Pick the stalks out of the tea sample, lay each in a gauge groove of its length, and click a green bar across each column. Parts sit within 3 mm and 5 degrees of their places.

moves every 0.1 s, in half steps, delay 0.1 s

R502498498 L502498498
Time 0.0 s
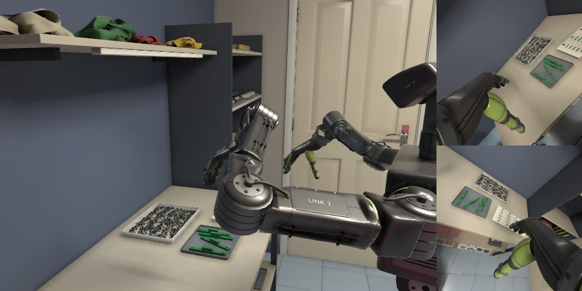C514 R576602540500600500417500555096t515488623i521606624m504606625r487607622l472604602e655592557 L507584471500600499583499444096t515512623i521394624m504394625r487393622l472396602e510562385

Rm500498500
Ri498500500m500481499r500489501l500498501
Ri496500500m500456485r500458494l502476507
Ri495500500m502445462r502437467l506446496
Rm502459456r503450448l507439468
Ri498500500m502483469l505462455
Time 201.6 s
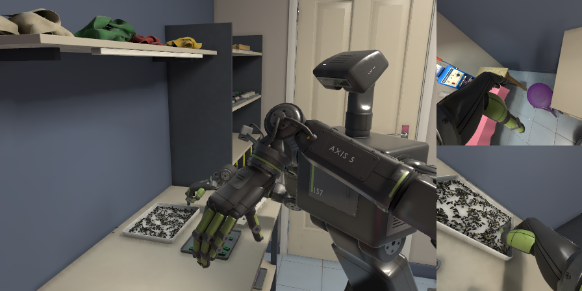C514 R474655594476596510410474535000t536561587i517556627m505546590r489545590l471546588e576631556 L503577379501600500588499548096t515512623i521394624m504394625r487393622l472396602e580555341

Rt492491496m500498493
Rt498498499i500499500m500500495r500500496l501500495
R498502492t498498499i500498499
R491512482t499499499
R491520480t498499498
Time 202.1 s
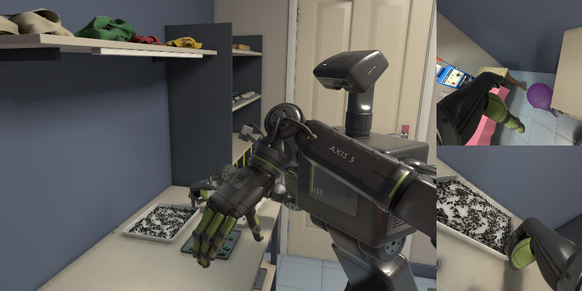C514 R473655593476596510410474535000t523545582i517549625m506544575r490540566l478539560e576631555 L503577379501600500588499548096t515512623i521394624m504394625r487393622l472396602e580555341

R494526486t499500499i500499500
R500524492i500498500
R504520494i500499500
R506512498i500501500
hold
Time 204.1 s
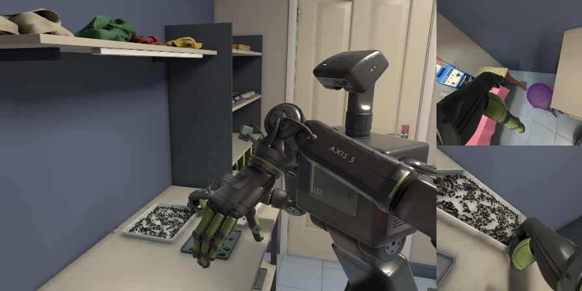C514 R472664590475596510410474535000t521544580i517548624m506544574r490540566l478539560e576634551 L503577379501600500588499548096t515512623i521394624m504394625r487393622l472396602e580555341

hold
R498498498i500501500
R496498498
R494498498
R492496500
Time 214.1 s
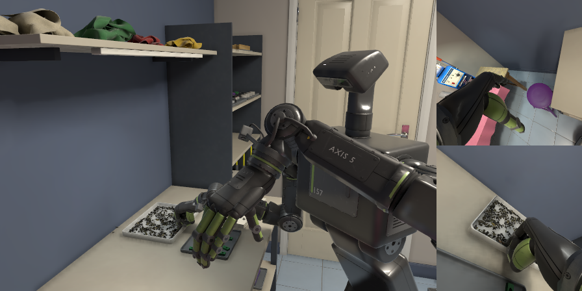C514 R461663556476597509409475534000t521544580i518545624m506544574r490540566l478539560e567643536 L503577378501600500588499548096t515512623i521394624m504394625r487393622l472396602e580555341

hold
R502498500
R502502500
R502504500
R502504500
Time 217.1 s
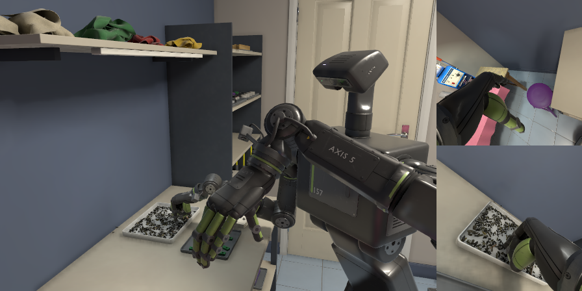C514 R458654559476597509409475534000t521544580i517548624m506544574r490540566l478539560e562642541 L503577378501600500588499548096t515512623i521394624m504394625r487393622l472396602e580555341

R502496500498500494500
R500494500494500486500
R496494502491500478500
R496494502489500474500
R498494502491500476500
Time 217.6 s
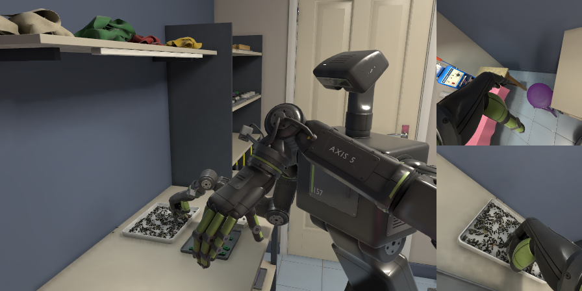C514 R458654559488599505407487535000t521544580i517548624m506544574r490540566l478539560e557640543 L503577378501600500588499548096t515512623i521394624m504394625r487393622l472396602e580555341

R500494500493500482500
R502494500496500490500
R502494500498500496500
R502496500
hold
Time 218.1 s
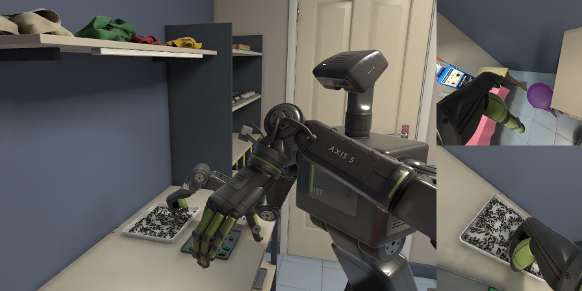C514 R458653559500600500406500535000t521544580i517548624m506544574r490540566l478539560e549637547 L503577379501600500588499548096t515512623i521394624m504394625r487393622l472396602e580555341

hold
hold
hold
hold
R502496498
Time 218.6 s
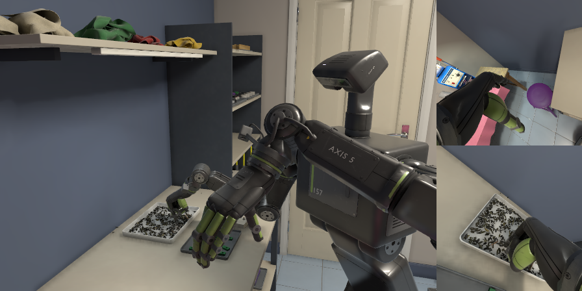C514 R458653559500600500406500535000t521544580i517548624m506544574r490540566l478539560e549637547 L503577378501600500588499548096t515512623i521394624m504394625r487393622l472396602e580555341

hold
hold
hold
Rt500500504i499505502
Rt499496522i498521504
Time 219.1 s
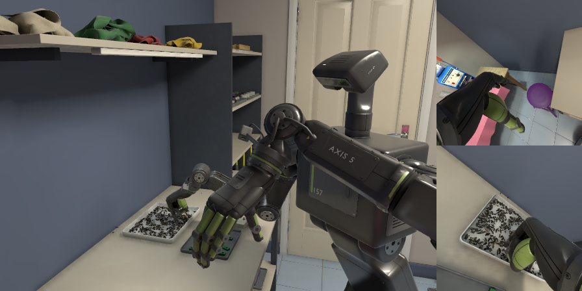C514 R457653558500600500406500535000t521544581i517548625m506544574r490540566l478539560e549637547 L503577378501600500588499548096t515512623i521394624m504394625r487393622l472396602e580555341

R504498500t496476540i497541503
Rt495452537i499550498l501500500
Rt496449520i500538496
Rt498467504i500521495
Ri500509497
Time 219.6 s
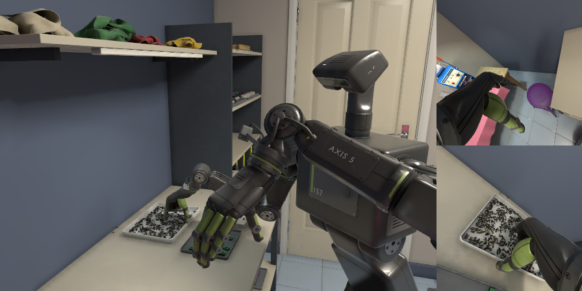C514 R458653559500600500406500535061t516496625i515600625m506544574r490540566l478539560e549637547 L503577378501600500588499548096t515512623i521394624m504394625r487393622l472396602e580555341

Rt500495499
hold
hold
hold
hold
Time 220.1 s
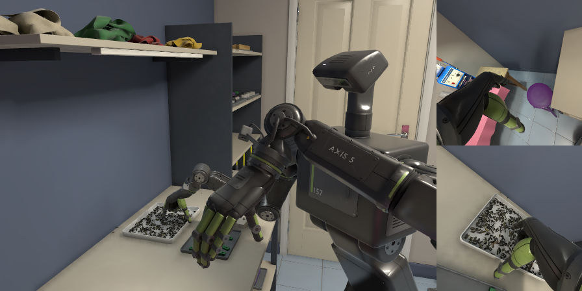C514 R458653559500600500406500535072t515487623i515606623m506544574r490540566l478539560e549637547 L503577378501600500588499548096t515512623i521394624m504394625r487393622l472396602e580555341

hold
hold
hold
hold
hold
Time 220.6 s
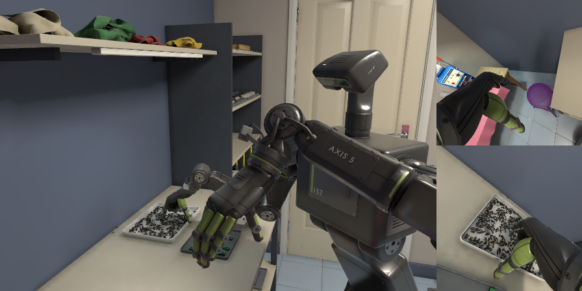C514 R458653559500600500406500535072t515487623i515606623m506544574r490540566l478539560e549637547 L503577378501600500588499548096t515512623i521394624m504394625r487393622l472396602e580555341

hold
hold
hold
hold
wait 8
R500496500500490500500t500510502i500485502
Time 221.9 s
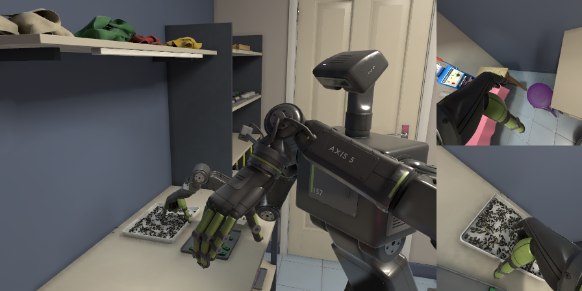C514 R458653559500600500406500535072t515487623i515606623m506544574r490540566l478539560e549637547 L503577378501600500588499548096t515512623i521394624m504394625r487393622l472396602e580555341

R496496500500480500500t500514502i500482498
R494498500500472500500t500514501i500484495
R492498500500466500500i501486483
R492498500500462500500i501489485
R492496502500462500500t500501497i501490490
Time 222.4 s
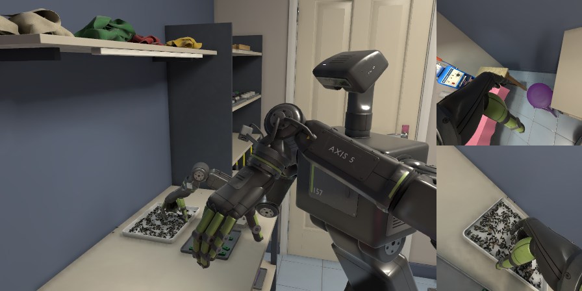C514 R456654559500600500401500516045t515504626i515583618m506544574r490540566l478539560e549635551 L503577379501600500588499548096t515512623i521394624m504394625r487393622l472396602e580555341

R492496502500462502500t500506493i501490498
R494498500500462502500t500511485i501488500
R494498500500462500500t500511484i501488500
R492498500500464500500t501509489i501495500
R492502500500466500500t501509495i501496500
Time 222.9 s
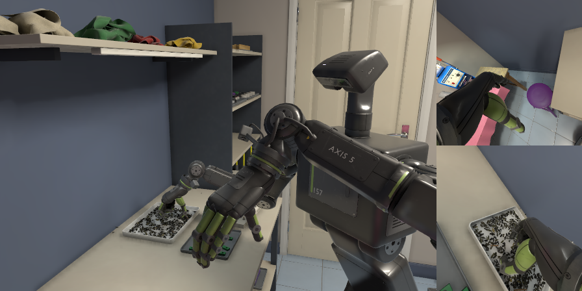C514 R453654559500600500403500476022t516516609i518563608m506544574r490540566l478539560e546628559 L503577379501600500588499548096t515512623i521394624m504394625r487393622l472396602e580555341

R494504500500468500500t501511499
R494504500500468502500t501510499
R494506500500470502500t501508500
R496506500500476500500t500499499i500496499m500500499r500500499l500501499
R498504500500482500500t500500499i499499500m501500500r500500501l500501500
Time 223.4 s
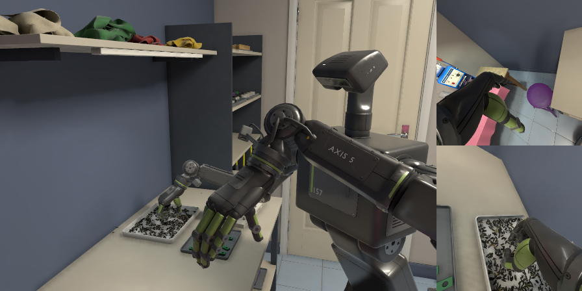C514 R451655559500600500413500451008t517529607i518561608m506544574r490540566l478539560e542625562 L503577378501600500588499548096t515512623i521394624m504394625r487393622l472396602e580555341

Rt500502500r500500501
Ri500501500m500500501
R504508498500500500500t500504500
R504520498t500501499i500498499m499500499r500500499l501500499
R502524500t500502500i500501500m499500500l501500500
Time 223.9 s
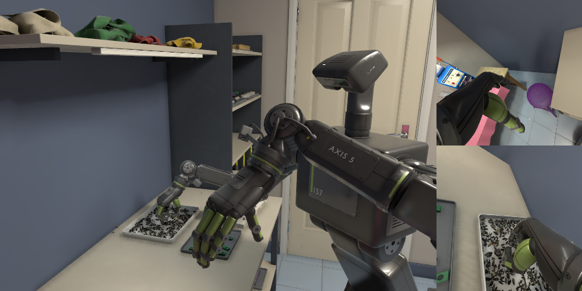C514 R450657559500600500417500444005t517532606i518560608m506544574r490540566l478539560e540624562 L503577378501600500588499548096t515512623i521394624m504394625r487393622l472396602e580555341

R502520500i500501500m500500501
R502510500m500500501
hold
hold
hold
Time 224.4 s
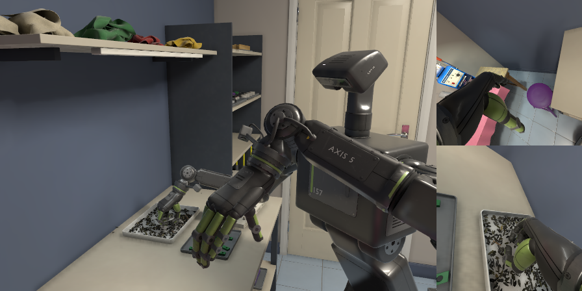C514 R450662559500600500417500444003t517534606i518561608m506544575r490540566l479539560e541625561 L503577379501600500588499548096t515512623i521394624m504394625r487393622l472396602e580555341

hold
R510510492500496500500
R516522486500494500500
R518524483
R514520486
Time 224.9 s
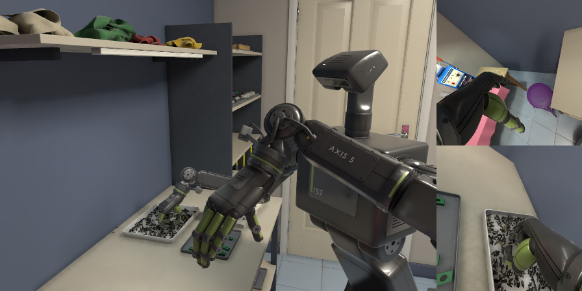C514 R452664558500600500419500442003t517534606i518561608m506544575r490540566l479539560e542626561 L503577379501600500588499548096t515512623i521394624m504394625r487393622l472396602e580555341

R508514490
R506510494
R504506498
hold
hold
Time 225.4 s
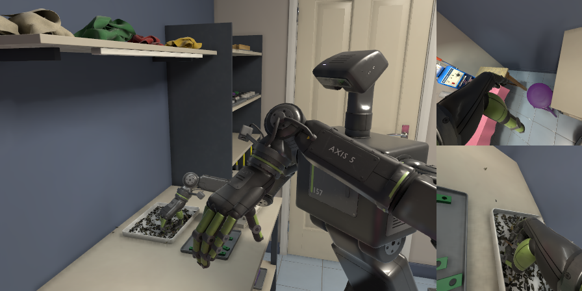C514 R453668556500600500419500442003t517534606i518561607m506544575r490540566l479539560e544628559 L503577378501600500588499548096t515512623i521394624m504394625r487393622l472396602e580555341

Rt500504500i500496501
hold
Ri500496500
Rt500502500i500495500
hold
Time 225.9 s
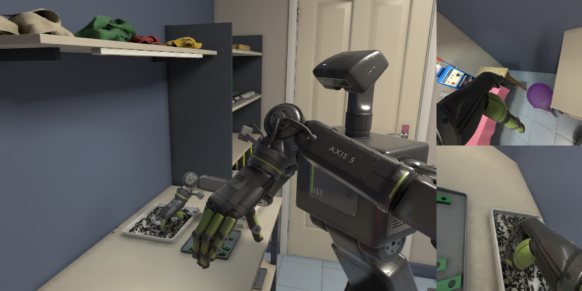C514 R453668556500600500419500442000t517537606i518558608m506543575r490540566l479539560e544628559 L503577378501600500588499548096t515512623i521394624m504394625r487393622l472396602e580555341

Rt500501500i500495500
Rt500502500i501495500
Rt500503500i501495500
Rt500501500i501495499
Rt500500499i500499499
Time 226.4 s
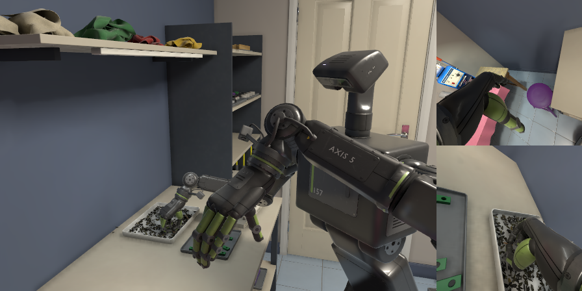C514 R453668556500600500419500442000t517539607i519554608m506543575r490540566l479539560e544628559 L503577378501600500588499548096t515512623i521394624m504394625r487393622l472396602e580555341

R506504500t500503498i500496498m500500498r500500499l500500498
Rt501504498m500500497r500500497
Rm500500497l500500497
R504496500i501496498m500500497r500500497
R504486500m500500497r500500497l501500498
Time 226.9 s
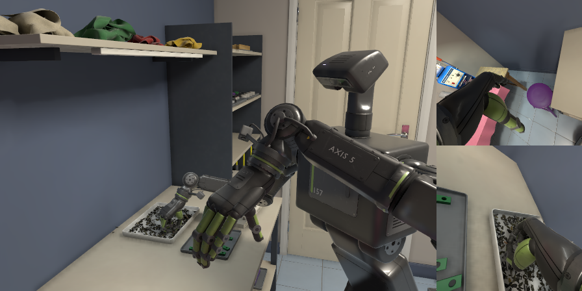C514 R453668556500600500419500442000t517540606i519554608m506544572r490540563l479540558e544628559 L503577378501600500588499548096t515512623i521394624m504394625r487393622l472396602e580555341

R504466502m500500497l501501498
R504454500m500500497r500501497l500501498
R502466500
Rm500500497l500501498
hold
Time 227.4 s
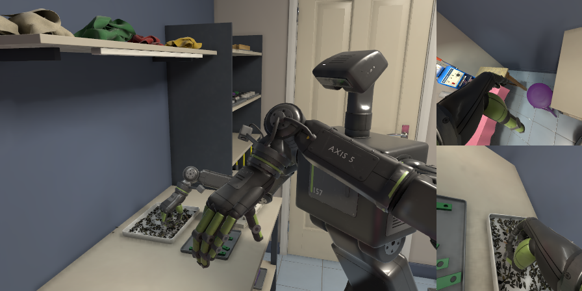C514 R453661556500600500419500442000t518539606i519553608m506544567r490541559l479541554e544626561 L503577379501600500588499548096t515512623i521394624m504394625r487393622l472396602e580555341

Rr500501499
hold
hold
hold
hold
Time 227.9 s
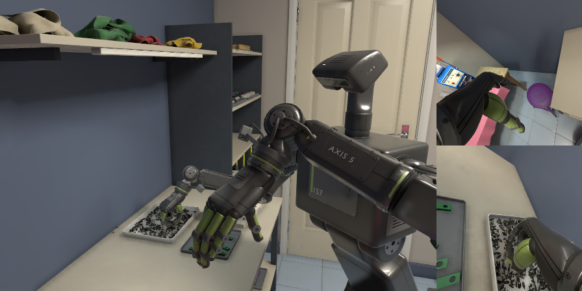C514 R453661556500600500419500442000t518539606i519553608m506544565r490542558l479541553e543626561 L503577379501600500588499548096t515512623i521394624m504394625r487393622l472396602e580555341

hold
hold
hold
hold
hold
